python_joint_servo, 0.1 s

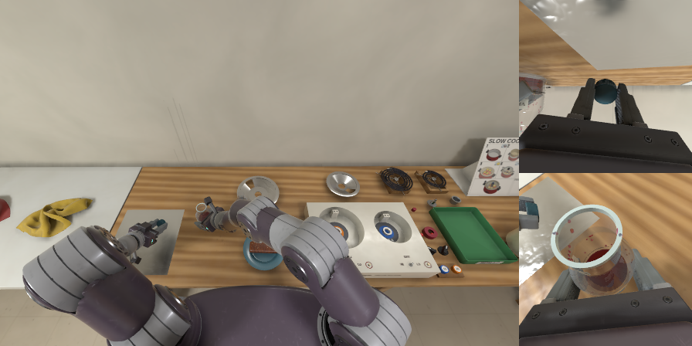R joints -42 60 46 47 157 23 13, 482 243 70, 44 62 -65, 82 -58 1, 73. L joints 53 40 84 32 91 48 -158, 445 426 73, 77 -22 -60, 36 93 12, 33. Torso joints 878. Base. Head 0 49. Camera 21 4 891, 66 0 -75, 0 -100 0
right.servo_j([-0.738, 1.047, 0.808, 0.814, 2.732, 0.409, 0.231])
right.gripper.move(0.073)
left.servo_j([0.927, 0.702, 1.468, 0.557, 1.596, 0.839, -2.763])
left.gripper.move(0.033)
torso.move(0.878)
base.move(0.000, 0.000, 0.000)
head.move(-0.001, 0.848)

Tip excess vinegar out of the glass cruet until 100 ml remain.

right.servo_j([-0.734, 0.946, 0.795, 0.875, 2.667, 0.370, 0.261])
right.gripper.move(0.059)
left.servo_j([0.927, 0.703, 1.468, 0.557, 1.596, 0.839, -2.763])
left.gripper.move(0.027)
